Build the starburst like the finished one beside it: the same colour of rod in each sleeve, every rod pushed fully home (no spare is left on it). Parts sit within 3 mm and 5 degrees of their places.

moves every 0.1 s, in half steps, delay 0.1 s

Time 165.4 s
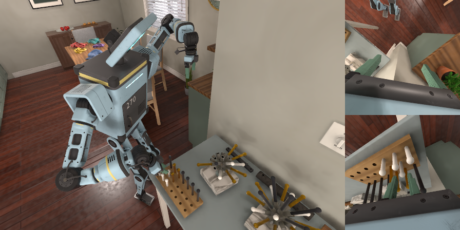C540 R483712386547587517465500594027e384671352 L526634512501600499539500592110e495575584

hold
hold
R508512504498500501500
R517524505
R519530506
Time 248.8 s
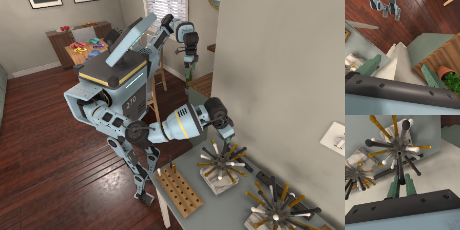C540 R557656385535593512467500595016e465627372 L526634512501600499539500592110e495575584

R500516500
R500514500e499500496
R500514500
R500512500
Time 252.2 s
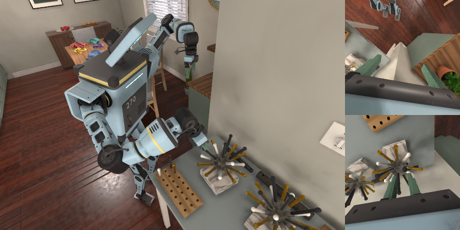C540 R529663383538591516457502590027e439638349 L526635512501600499539500592110e495575584

R426568508503476497500
R429574511503474497500
R435578513503474497500
R436580513502476499500
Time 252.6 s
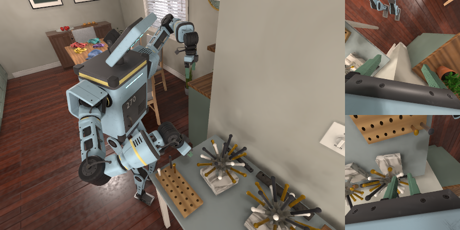C540 R512678385538589524442502581027e422645343 L526634512501600499539500592110e495575584

R436580513502478499500
R439578514503480501500e447510494
R447572513503484501500
R462558512503488501500
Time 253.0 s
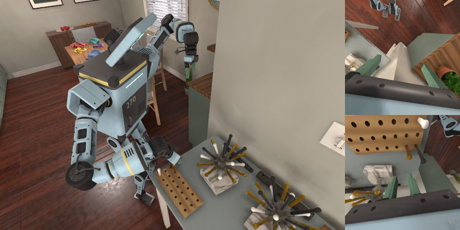C540 R498695388533589532429501570027e409650342 L526634512501600499539500592110e495575584

R474546510503490501500
R488530507500494500500
R498516505500496500500
R501506504
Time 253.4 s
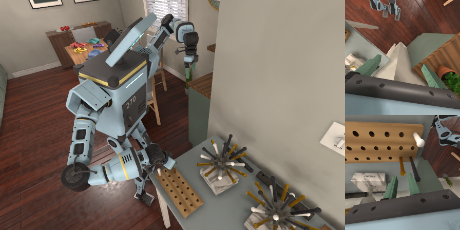C540 R492705390531588535424500565027e404652342 L526634512501600499539500592110e495575584

R500502500
hold
hold
hold
R507512506
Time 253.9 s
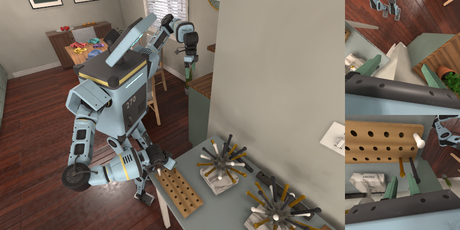C540 R492706390530588536423500564027e404652342 L526634512501600499539500592110e495575584

R511526513499500503500
R513534517
R512532515
R508526510
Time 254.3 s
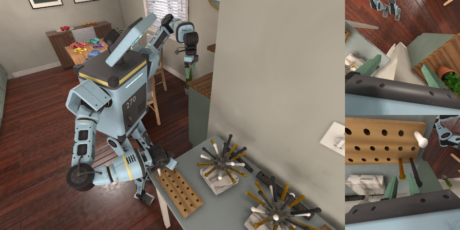C540 R494711392529589536423500564027e407655343 L526635512501600499539500592110e495575584

R505516507
R503508503
hold
hold
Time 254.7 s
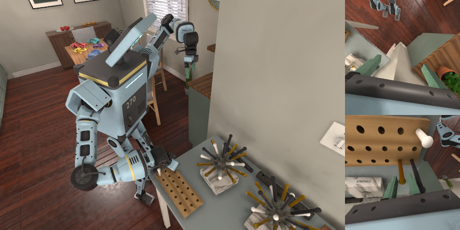C540 R495715394529589536423500564027e409657345 L526634512501600499539500592110e495575584

R500500500500500500473
hold
hold
hold
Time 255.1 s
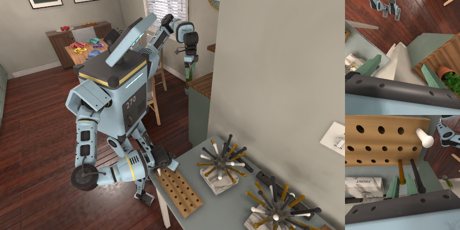C540 R495715394529589535423500564016e409658345 L526634512501600499539500592110e495575584

hold
hold
R500482500
R500464500
R502454499497500497500
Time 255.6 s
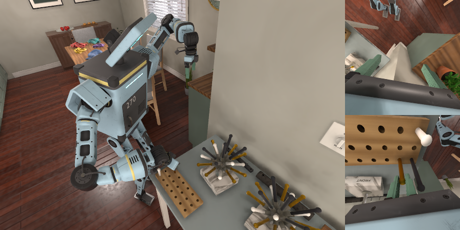C540 R495712394529589535423500564016e409657344 L526634512501600499539500592110e495575584

R505458502493502494500
R517464506490504489500
R530470512485504482500
R541476519478504476500
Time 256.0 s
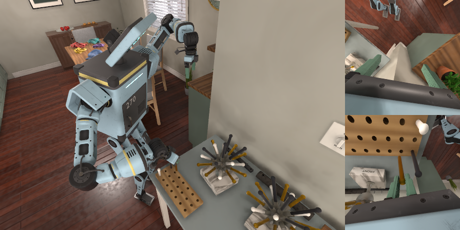C540 R498704395536589529425509565016e410654343 L526634512501600499539500592110e495575584

R547480523475504473500
R549480524475504473500
R549480524477504472500
R548482525475506473500
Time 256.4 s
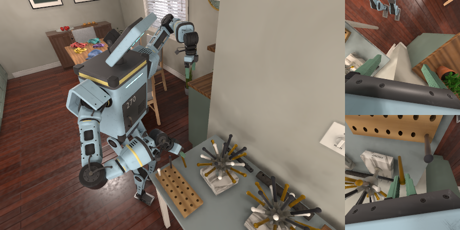C540 R508699400554584512431535563016e416658346 L526634512501600499539500592110e495575584

R545482524475506473500
R541482525475504473500e541520525
R541482525475504473500
R539480524473504474500
